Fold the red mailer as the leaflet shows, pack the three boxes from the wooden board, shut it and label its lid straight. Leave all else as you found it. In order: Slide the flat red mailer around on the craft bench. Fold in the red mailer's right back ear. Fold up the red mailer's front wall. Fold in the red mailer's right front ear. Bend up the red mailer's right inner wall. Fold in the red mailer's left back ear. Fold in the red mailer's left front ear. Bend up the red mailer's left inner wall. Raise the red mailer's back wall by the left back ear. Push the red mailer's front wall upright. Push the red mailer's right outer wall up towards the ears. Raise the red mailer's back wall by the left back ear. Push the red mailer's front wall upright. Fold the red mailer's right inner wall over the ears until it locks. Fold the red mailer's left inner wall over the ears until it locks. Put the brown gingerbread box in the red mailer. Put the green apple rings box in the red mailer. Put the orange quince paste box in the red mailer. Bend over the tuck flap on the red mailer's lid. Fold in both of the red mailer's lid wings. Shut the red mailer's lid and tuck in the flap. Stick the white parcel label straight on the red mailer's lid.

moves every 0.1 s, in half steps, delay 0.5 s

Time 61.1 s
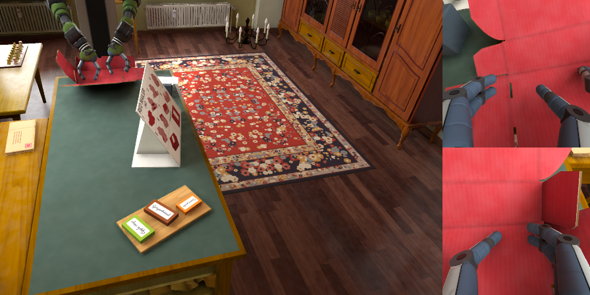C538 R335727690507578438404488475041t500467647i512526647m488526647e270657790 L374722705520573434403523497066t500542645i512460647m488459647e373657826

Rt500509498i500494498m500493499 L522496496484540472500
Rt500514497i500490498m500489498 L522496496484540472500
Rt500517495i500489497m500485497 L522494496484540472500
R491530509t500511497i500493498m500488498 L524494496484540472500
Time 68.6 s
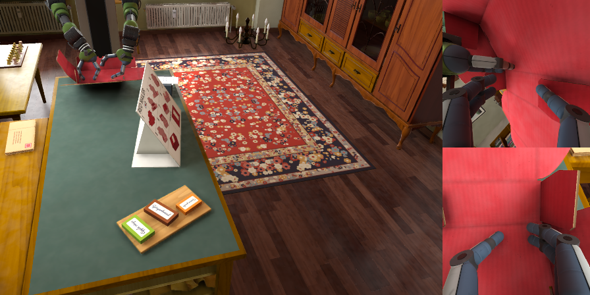C538 R335727690507578438404489475038t500470646i512525647m488526647e270657790 L364715695425559469566567467066t500542646i512460647m488459647e378654800

Rt500495502 L536508588525480510500
Rm500494499 L519510604531476513500
Rt500495502 L515514620535472513500
L520518632537472513500
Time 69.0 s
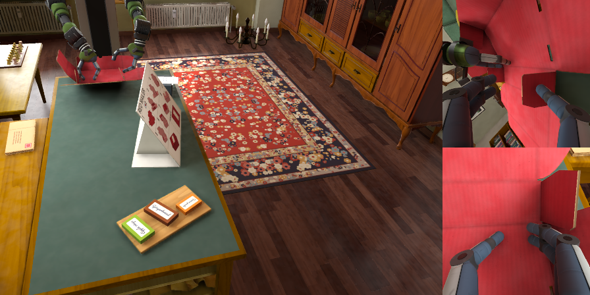C538 R335727690507578438404489475038t500471646i512525647m488527647e270657790 L379710700425559470566568468066t500542646i512460647m488459647e381654802

Rt500496502m500493499 L522520637537472515500
L518522636535472515500
L504520627535472515500
Rt500496502 L478514608533474513500
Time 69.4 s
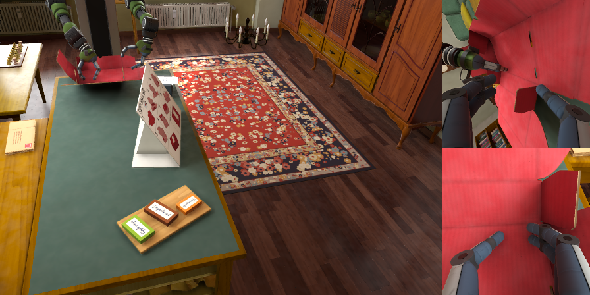C538 R335727690507578438404489475038t500471646i512525647m488527647e270657790 L387711717425559469564576488066t500542646i512460647m488459647e379656813

L453510578529478513500
Rt500496501m500492498 L435508532521484508500
L435506488514490505500
Rt500497501 L460490454
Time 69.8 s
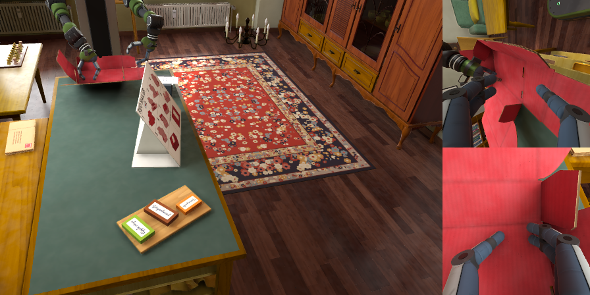C538 R335727690507578438404489475037t500472646i512525647m488527647e270657790 L390714738426559468558580513066t500542646i512460647m488459647e374657825

Rm500494499 L486474432
L499466420
Rm500495500 L494468415
L476474415t500499499
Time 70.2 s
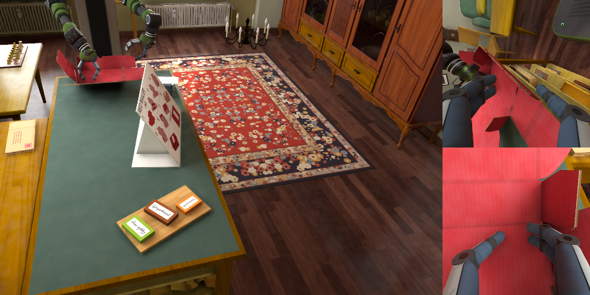C538 R335727690507578438404489475036t500472646i512525647m488526646e270657790 L383715748426559468552581529066t500542646i512460647m488459647e369657831

Rt500497501 L455482422
L434494434
Rt500498501m500496500 L421508447
L413522466
